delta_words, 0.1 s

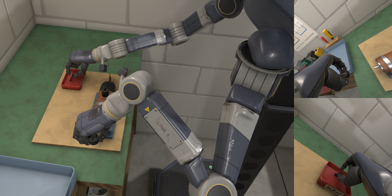R -255 769 910, -42 91 4, -90 -43 7, 5, tips 15 32 125, 16 60 126, 6 44 65, -10 42 58, -22 41 53. L -104 641 482, 0 100 0, 100 0 9, 21, tips 15 -27 124, 24 -64 125, 6 -63 125, -10 -43 56, -22 -42 51. Base. Camera 1685, 5 70 71, 100 -8 0

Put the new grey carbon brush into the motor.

R up 12 near 1 tipaway 0 open 2t500499500i499501500m500500507r500499505l500499504 L right 0 close 15t502480494i498509497m500509497r500500500l501501501 B500500500
